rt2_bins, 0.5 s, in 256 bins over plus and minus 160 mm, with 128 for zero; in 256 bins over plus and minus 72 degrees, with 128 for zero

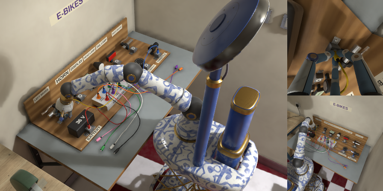R 683 268 55, 38 0 -93, 93 0 38, 8, tips 0 -10 145, 11 7 145, -11 7 145. Base. Camera -315 997 1387, 38 -58 -72, -84 -54 -1

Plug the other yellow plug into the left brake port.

0 126 129 138 128 128 128 235 128 109 138 150 142 145 104 143 147 128 128 128
